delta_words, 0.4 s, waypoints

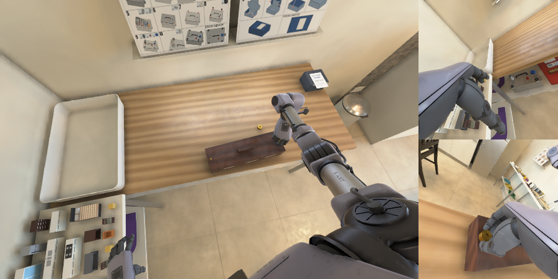R 372 840 345, 0 100 0, -17 0 -99, 23, tips 15 27 124, 22 66 126, 5 64 126, -11 40 66, -27 38 60. L -265 731 -144, -7 99 11, 51 12 -85, 96, tips 15 12 123, 26 -105 124, 5 -106 125, -16 -106 122, -40 -102 103. Base. Head -31 68. Camera 1731, 0 92 38, 100 0 0

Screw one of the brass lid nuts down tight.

R down 1 away 1 cw 33 close 19t502517495i499491497m500494497r500500495l500500497 L up 1 B500501500 E501500
